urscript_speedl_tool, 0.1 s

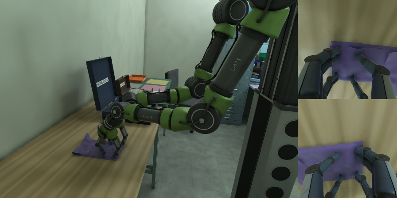R -145 517 840, 1 100 -9, 99 -2 -16, 36, tips 0 -27 145, 12 26 146, -12 27 146. L -161 518 750, 4 100 8, -99 3 15, 37, tips 0 28 145, 12 -26 146, -12 -26 146. Base. Camera 1356, 1 31 95, 100 -5 0

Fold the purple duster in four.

speedl(in_tool([0.000, 0.001, 0.008, 0.00, 0.00, 0.00]), a=5) # right
rq_move(182) # right
set_thumb([0.000, 0.000, 0.000]) # right
set_index([0.000, 0.000, 0.000]) # right
set_middle([0.000, 0.000, 0.000]) # right
speedl(in_tool([-0.001, -0.001, 0.005, 0.00, 0.00, 0.00]), a=5) # left
rq_move(189) # left
set_thumb([0.000, -0.025, -0.006]) # left
set_index([0.000, 0.026, -0.002]) # left
set_middle([0.000, 0.020, -0.005]) # left
set_base([0.000, 0.000, 0.00])
